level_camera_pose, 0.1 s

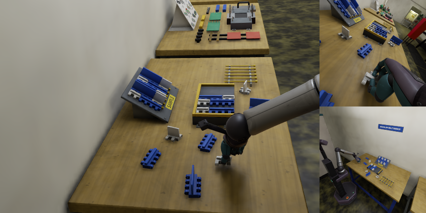R 157 739 1029, -20 98 6, 27 0 96, 0, tips 18 36 106, 18 58 108, 6 44 65, -10 40 58, -21 41 53. Base. Camera 766, -3 45 89, 100 8 0
R539685507480598506527500596000t500500500i500500500m500500500r500500500l500500500 B500500500

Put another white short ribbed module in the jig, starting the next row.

R539676514479598505526501597000t500503499i501496498m500501498r500501498l500500499
